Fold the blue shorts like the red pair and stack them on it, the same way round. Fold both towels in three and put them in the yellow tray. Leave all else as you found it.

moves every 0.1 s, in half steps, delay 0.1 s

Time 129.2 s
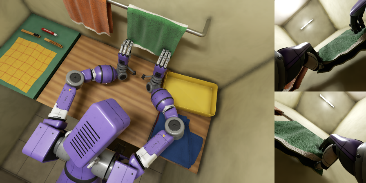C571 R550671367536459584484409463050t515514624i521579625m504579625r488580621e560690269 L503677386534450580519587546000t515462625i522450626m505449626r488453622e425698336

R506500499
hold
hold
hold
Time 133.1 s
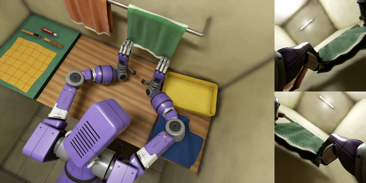C571 R549679363536459584484409462005t515533624i521554626m504553626r488556622e561693268 L503677386534450580519587546000t515462625i522449626m505449626r488453622e425698336

Rt500505500i500494498m500494499r500495500
Rt500506500r500495500
Rt500507500r500495500
Rt501510497i500495498r500496500
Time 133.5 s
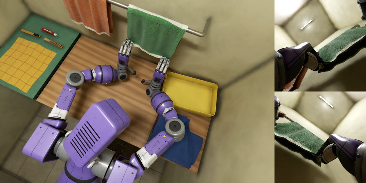C571 R549679363536459584484409462000t515535625i521551626m504549626r488550622e561693268 L503677386534450580519587546000t515462625i522449626m505449626r488453622e425698336

Rt502525490i498486494m501492496
Rt505537480i497477489m501488493
R502500501t506540478i498475488m501487493
hold
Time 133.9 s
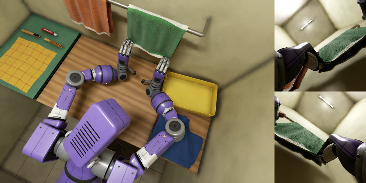C571 R549679363536459584484409462000t514538625i520550625m505548626r488547622e561693268 L503677386534450580519587546000t515462625i522449626m505449626r488453622e425698336

R500500500
hold
hold
hold
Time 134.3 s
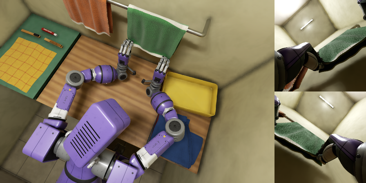C571 R549679363536459584484409463000t515539624i521549625m505548626r488547622e561693268 L503677386534450580519587546000t515462625i522449626m505449626r488453622e425698336

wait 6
B499500500
B492500500
B480500500
B465500499
B453500499
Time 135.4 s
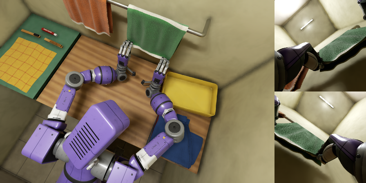C571 R547680359536460584484409463000t515539624i521549625m505548626r488547622e558693260 L501677381534450580519587546000t515462625i522449626m505449626r488453622e422698328

B446500500
B443500500
B443500500
B450500499
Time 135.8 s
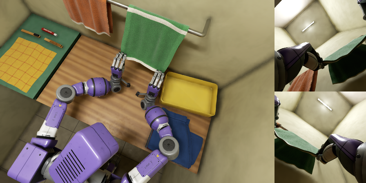C571 R538679336536459584484409463000t515539624i521549625m505548626r488547622e548693238 L492677359534450580519587546000t515462625i522449626m505449626r488453622e412698306

B462500499
B476500500
B490500500
hold
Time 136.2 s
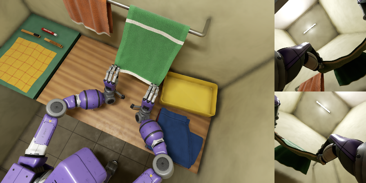C571 R531679321536459584484409463000t515539624i521549625m505548626r488547622e543693226 L486677344534450580519587546000t515462625i522449626m505449626r488453622e408698294

hold
hold
hold
hold
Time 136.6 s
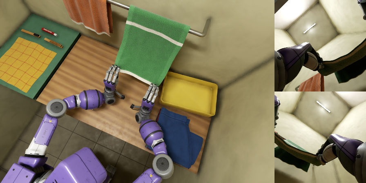C571 R532679322536459584484409463000t515539624i521549625m505548626r488547622e543693227 L486677345534450580519587546000t515462625i522449626m505449626r488453622e408698295

hold
hold
hold
hold
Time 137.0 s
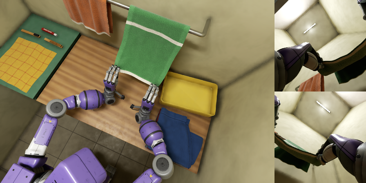C571 R532679321536459584484409463000t515539624i521549625m505548626r488547622e543693226 L486677345534450580519587546000t515462625i522449626m505449626r488453622e408698295

hold
hold
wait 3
R497500495496500501500 L496502493494500501500
R495500489493500504500 L492504485489500505500
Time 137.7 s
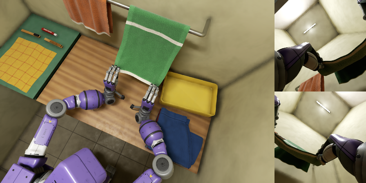C571 R532679321536460584484408463000t515539624i522549625m505548626r488547622e544693226 L486677344534451580519587546000t515462625i522449626m505449626r488453622e407698295

R494500485489500505500 L489502480487500507500
R492500483487500505500 L489504478485500508500
R491500482487500507500 L488506476482500509500
R489500480485500508500 L488504474480500509500
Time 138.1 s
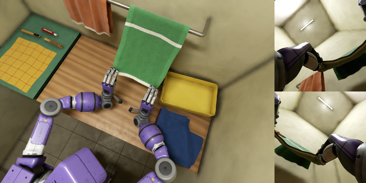C571 R530680318538469587488405471000t515539624i522549625m505548626r488547622e547691221 L484678340536462585514592535000t515462625i522449626m505449626r488453622e399695296

R489500478483500506500 L485504473479500507500
R488500476483498506500 L485504471478500510500e467482502
R488500474483498508500e512482472 L485504471478500510500e471480501
R485500473483500508500 L484504469478500510500e469484499
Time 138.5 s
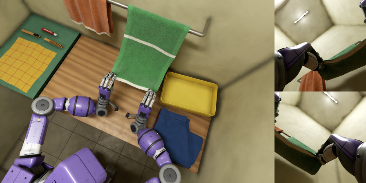C571 R528681313538482591493402483000t515540624i522549625m505548626r488547622e550688214 L481680334538479590508598519000t515462625i522450626m505449626r488453622e391692297

R485500471480500509500 L484502467476500510500e473486498
R487502470478500510500 L484502469476500510500e473486498
R487500470478500510500 L484502469478500510500e475486498
R485500471476500510500 L484502469476500512500e477484497
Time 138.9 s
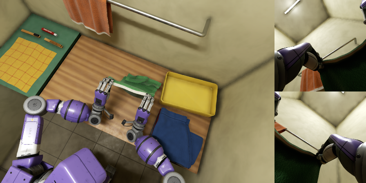C571 R525681307539499592500400499000t515540624i522549625m505548626r488547622e553684207 L477681327539499592501600501000t515462625i522450626m505449626r488453622e385689296

R485500471476500510500 L484500469476500510500e485486497
R485502471478500510500 L487500470478500510500e487486497
R487500472480500509500 L487500472480500509500e491484496
R487498472480500509500 L487500472480500509500
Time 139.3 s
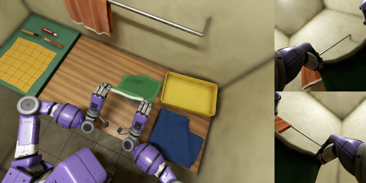C571 R521682300538518591507402517000t515540624i522549625m505548626r488547622e555680201 L474682320539518590493598483000t515462625i522450626m505449626r488453622e382685295

R488502474482500509500 L488502476482500509500
R488500476483500506500 L489498478483500508500
R491500480485500506500 L491500480485498506500
R492500483487500505500 L492500483487498505500
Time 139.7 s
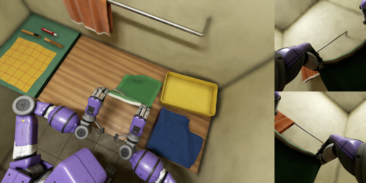C571 R519683294537533587512405530000t515541624i522549625m505548626r488547622e555678196 L471683314537533587487595470000t515462625i522450626m505449626r488453622e381683295

R496500491493500504500 L496498491493500504500
hold
hold
R500500500
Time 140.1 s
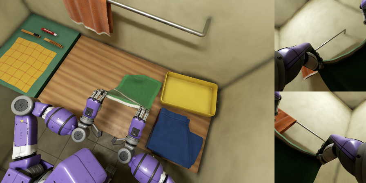C571 R518683293536537585515407534000t515541624i522549625m504548626r488547622e555677196 L470683312536537585485593466000t515462625i522450626m505449626r488453622e381682295

hold
hold
hold
hold
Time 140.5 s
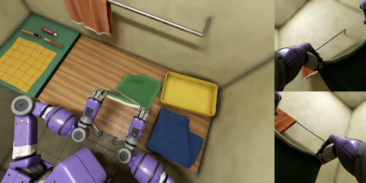C571 R518683292536537585515407534000t515541624i522549625m504548626r488547622e555677196 L470683313536537585485593466000t515462625i522450626m505449626r488453622e381682295

hold
hold
hold
hold
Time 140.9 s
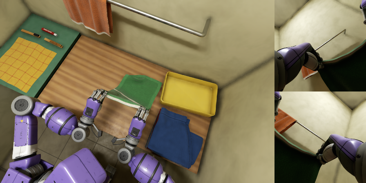C571 R518683292536537585515407534000t515541624i522549625m504548626r488547622e555677196 L470683313536537585485593466000t515462625i522450626m505449626r488453622e381682295

hold
hold
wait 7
R501490504498500500500 L501490506498500500500
R502478510496500501500 L502478510496500501500
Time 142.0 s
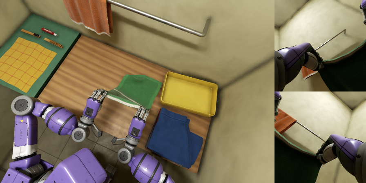C571 R518683293536538585515407535000t515541624i522549625m504548626r488547622e555677196 L471683313536538585485593465000t515462625i522450626m505449626r488453622e380682295

R503470512497500503500e498498500 L503470512496500501500e495476497
R503466514495500503500e500506502 L503466514495500503500
R506462515494500501500e500502502 L506462515495500503500
R506458517494500501500e497492505 L506460517494500501500
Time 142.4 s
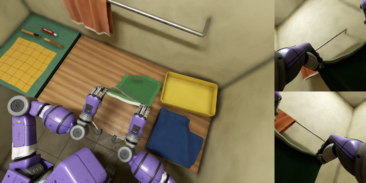C571 R519676295536541584516409538000t515541624i522549625m504548626r488547622e555676196 L471676316535541584484591462000t515462625i522450626m505449626r488453622e379677294

R505458519495500503500e496486507 L507458519494500501500
R505454519495500503500e493486512 L505452519493500504500
R507452519493500504500e493486512 L505452519493502504500
R507450521493500504500e495486512 L507450521492502502500
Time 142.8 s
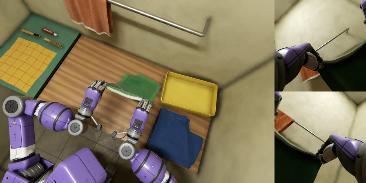C571 R520667300535546582518411542000t515541624i522549625m504548626r488547622e554673198 L473667320534546582482589457000t515462625i522450626m505449626r488453622e379671292

R507450521492500502500e492490518 L507450521492500502500
R507448521492500502500e491492523 L507448521493500504500
R505448521493500504500e490490525 L505448521495500503500
R506446523495500503500 L506446523495500503500
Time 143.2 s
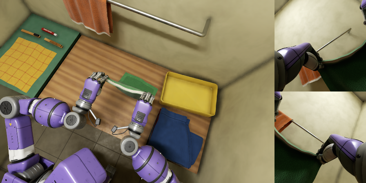C571 R521656304534552579520414548000t515541624i522549625m504548626r488547622e552671203 L474656324534552579480586453000t515462625i522450626m505449626r488453622e380666290

R508446523495500503500e485482524 L506446523492500502500
R507446521494500501500e484486529 L507446521492500502500e517486496
R507448521494500501500e482484529 L507448521495500503500e523494501
R507452521495500503500e482482527 L507452521495500503500
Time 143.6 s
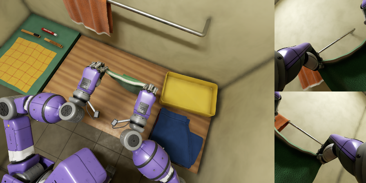C571 R523644309532556576522417552000t515541624i522549625m504548626r488547622e548667209 L475644329533557576478582448000t515462625i522450626m505449626r488453622e384662289

R507452519495500503500e480484529 L505452521494500501500
R507454519494500501500e478484528 L504454517496500501500e524490498
R505456519494500501500 L504456517496500501500e531498501
R504458517496500501500e477482526 L507460519494500501500
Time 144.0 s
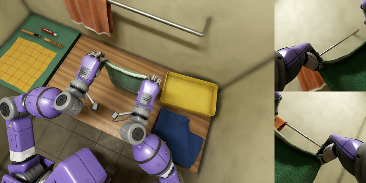C571 R524634314531561573524421556000t515541624i522549625m504548626r488547622e543663214 L477634334532560573476580444000t515462625i522450626m505449626r488453622e389660289

R504462516497502503500e478492530 L506462515497500503500
R505466513497502503500 L503464514497500503500
R505470511496500501500 L501468512
R502474510 L504476509498500500500e519494495
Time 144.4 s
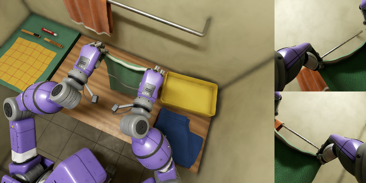C571 R525626317530564571525423559000t515541624i522549625m504548626r488547622e539660220 L478626337530564571475577441000t515462625i522450626m505449626r488453622e394656287

R501486506 L501486506e514500499
R500496502500500500500
R500498500
hold
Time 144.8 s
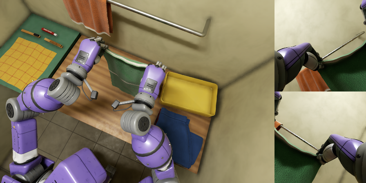C571 R525623318530564570525424559000t515541624i522549625m504548626r488547622e537659220 L478623338530564570475577441000t515462625i522450626m505449626r488453622e396656286

L500500500
hold
hold
R504502507 L504504507
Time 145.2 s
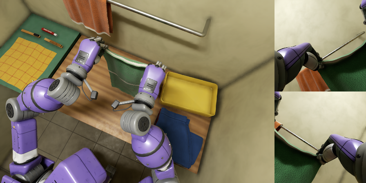C571 R525623318530564570525423559000t515541624i522549625m504548626r488547622e537659220 L478623338530564571475577441000t515462625i522450626m505449626r488453622e396656286

R508502517 L506508517
R510504522 L510512522
R511506522 L510512522
R511506520 L509514520
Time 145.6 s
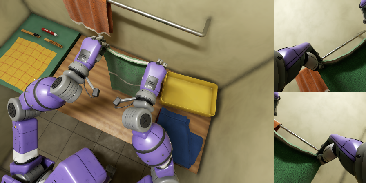C571 R527624322530564570525424559000t515541624i522549625m504548626r488547622e536659223 L479625342530564570475577441000t515462625i522450626m505449626r488453622e397657287

R510508522 L510516522
R508512525 L512520524
R510516524 L512524524
R511520522 L510526524
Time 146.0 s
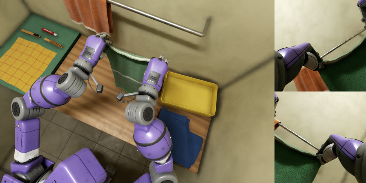C571 R529627327530564570525424559000t515541624i522549625m504548626r488547622e535661225 L482630348530564570475577441000t515462625i522450626m505449626r488453622e399660288

R511524522 L510526522
R510530524 L510528522
R510534524e503514505 L510534524
R510538524e505516503 L510534524
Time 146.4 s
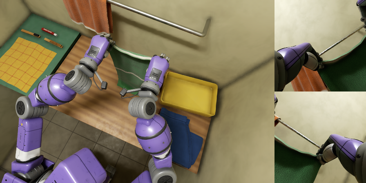C571 R531632332530564570525423559000t515541624i522549625m504548626r488547622e535664227 L484635352530564570475577441000t515462625i522450626m505449626r488453622e400664290

R511540522e506522507 L510534524
R512540524e504522507 L512536524
R510538526e500518510 L512534524
R510536526e498516511 L510534526
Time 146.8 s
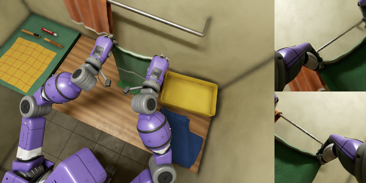C571 R534641337530564570525423559000t515541624i522549625m504548626r488547622e536669229 L486643358530564570475577441000t515462625i522450626m505449626r488453622e401668292

R510532524 L510530526
R512530524 L512532524
R512530526 L512530524
R510530524 L510530526e511506502
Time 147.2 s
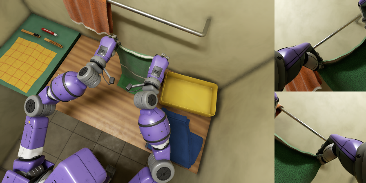C571 R536648343530564570525423559000t515541624i522549625m504548626r488547622e535672231 L489650363530564571475577441000t515462625i522450626m505449626r488453622e404672293

R510528524 L508528525e511504502
R510526524 L510524522
R510526522 L511526522
R511526522 L510526522
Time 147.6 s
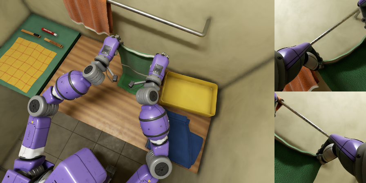C571 R538654348530564570525423559000t515541624i522549625m504548626r488547622e533675234 L491656369530564571475577441000t515462625i522450626m505449626r488453622e406674293

R509522520 L509522520
R507520519 L509518518
R508520517 L506520517
R508516515 L506518515
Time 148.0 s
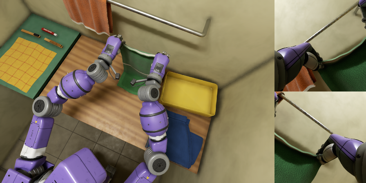C571 R540659353530564570525423559000t515541624i522549625m504548626r488547622e532677237 L493661373530564570475577441000t515462625i522450626m505449626r488453622e409677293

R505512513 L505514513
R504508507 L504506507
hold
hold
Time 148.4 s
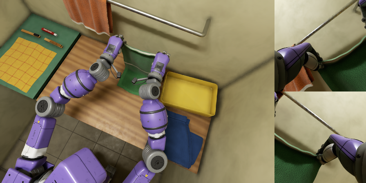C571 R541661355530564570525423559000t515541624i522549625m504548626r488547622e531678238 L494664376530564571475577441000t515462625i522450626m505449626r488453622e411677292

hold
R496508493 L496508493498498500500
R493514487 L493516487
R494518483499500502500 L492518485498500500500
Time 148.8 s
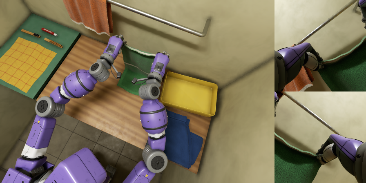C571 R541663354530564570525423559000t515541624i522549625m504548626r488547622e532679237 L493665374530565570475576440000t515462625i522450626m505449626r488453622e409678293

R492520483497500503500 L492520483
R491522482e519504483 L493522479497500503500
R491524480496500501500 L491524480497500503500
R490524478496500501500 L491524480496500501500
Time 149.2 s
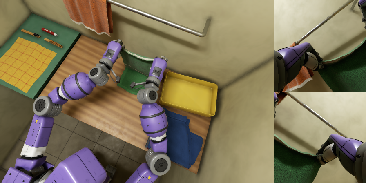C571 R539667350530566569526425560000t515541624i522549625m504548626r488547622e536681233 L492669370529566569474575439000t515462625i522450626m505449626r488453622e404681295

R489528478496500501500 L489526478496500501500
R490530476496500501500 L490528476e474508504
R490528476497500503500 L488530476497500503500
R488530474497500503500 L490530474495500503500
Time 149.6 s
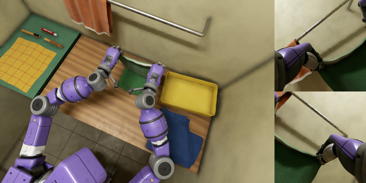C571 R537673345529568568527426562000t515541624i522549625m504548626r488547622e540684229 L489675365529567568474574438000t515462625i522450626m505449626r488453622e399684296

R488532474496500501500 L490532474
R488532474496500501500 L488532474496500501500
R487534472495500503500 L487534472496500501500
R487534470 L487534470496500501500
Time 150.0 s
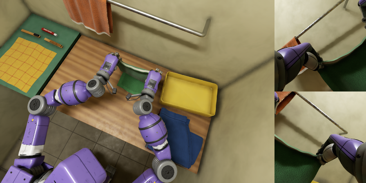C571 R534680339528569566528428564000t515541624i522549625m504548626r488547622e544688225 L487682359528570566473572436000t515462625i522450626m505449626r488453622e394688296

R487534470496500501500 L487536470495500503500
R487536470494500501500 L487536470495500503500e480510501
R487538470 L486536468e480510501
R486538468497500503500 L486536468496500501500e482512500
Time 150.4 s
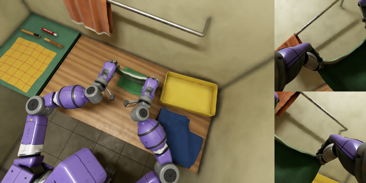C571 R531688332527572564528430566000t515541624i522549625m504548626r488547622e547693221 L484691352527572564472569434000t515462625i522450626m505449626r488453622e389691296

R486538468495500503500 L486538468495500503500
R486536468494500501500 L486538468495500503500
R486538468494500501500e511508479 L486540468494500501500
R486538468495500503500e511506479 L486538468494500501500
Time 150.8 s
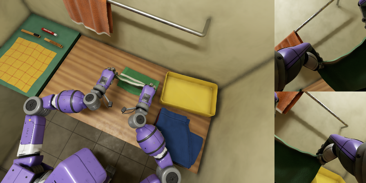C571 R528697325526574562529433568000t515541624i522549625m504548626r488547622e550696216 L481699345526574562471567432000t515462625i522450626m505449626r488453622e386695296

R486538468495500503500 L486538468495500503500
R486538468492500502500 L486538468495500503500
R486538468492500502500 L486536468495500503500
R486538466495500503500 L486538466493500504500e485510497
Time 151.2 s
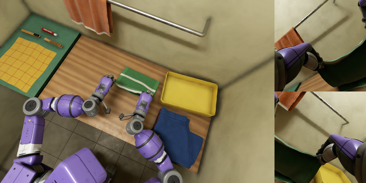C571 R525705318525577558531436571000t515541624i522549625m504548626r488547622e551698212 L477708338525577559470564429000t515462625i522450626m505449626r488453622e382699296

R486536468495500503500 L486538466e487508497
R486536468494500501500 L486540468494500501500
R486538468494500501500 L487538470492500502500
R487536470495500503500 L487534470495500503500
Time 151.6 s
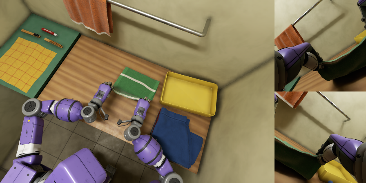C571 R522714310524580556532439573000t515541624i522549625m504548626r488547622e553701208 L474716330524580555469560426000t515462625i522450626m505449626r488453622e380702295

R487536470495500503500 L489536470495500503500
R487534472494500501500 L489536472495500503500
R487536472494500501500 L490534474495500503500
R490534474494500501500e505506486 L488532476494500501500e494508499
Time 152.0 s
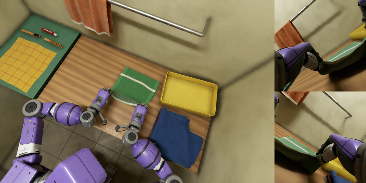C571 R519721304523582553533443575000t515541624i522549625m504548626r488547622e553705205 L472724324522582552468557424000t515462625i522450626m505449626r488453622e378705294

R490534474494500501500e507502486 L488530476496500501500
R488530476497500503500 L490528478497500503500
R488532476497500503500 L490528478497500503500
R490532478496500501500 L492528477496500501500
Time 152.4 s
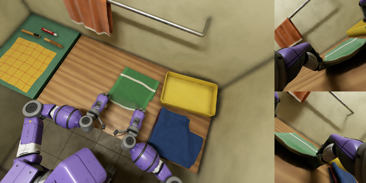C571 R516729298521584550533446577000t515541624i522549625m504548626r488547622e554706203 L469731318521584550467554423000t515462625i522450626m505449626r488453622e377708294

R490528478496500501500 L491526482496498501500
R491526480496500501500 L492524483496500501500
R491526482496500501500 L494522483497500503500
R492524483496500501500 L494520485497500503500
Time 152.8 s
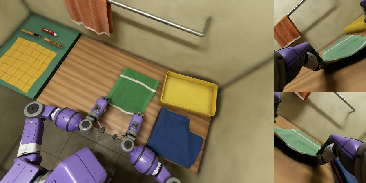C571 R514736293521585548534448578000t515541624i522549625m504548626r488547622e554709201 L467737314520586548467551421000t515462625i522450626m505449626r488453622e377711293

R494524483 L494518485
R494522485499500502500 L493518487498500500500
R495518487497500503500 L495516489498500500500
R496510493 L499510494498500500500
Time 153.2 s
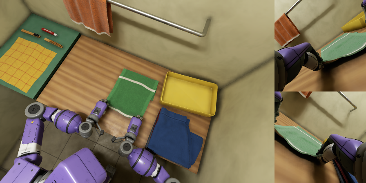C571 R513740289520586547534449579000t515541624i522549625m504548626r488547622e554711199 L466740311519586546466550420000t515462625i522450626m505449626r488453622e376713292

L500504498
hold
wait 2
R500496498 L500494498
R500492498501498498500t504528486i498486493m500494495r499506501 L497490497t504467484i497517492m500507495r499494501e500488502
